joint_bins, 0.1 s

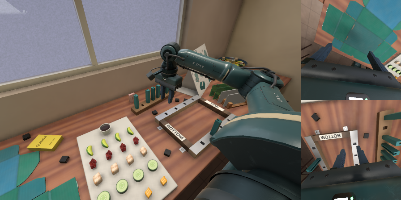R joints 73 71 -62 100 -93 103 -68, 433 -394 152, -1 0 -100, 99 10 -1, 35. L joints 109 88 -89 115 -81 107 -134, 340 418 216, 0 0 -100, 30 -95 0, 110. Torso joints 395. Base. Camera 99 -52 489, 65 -48 -59, -60 -80 0

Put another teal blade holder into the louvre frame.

133 112 127 110 123 132 124 81 128 128 128 128 128 128 128 255 128 128 128 128
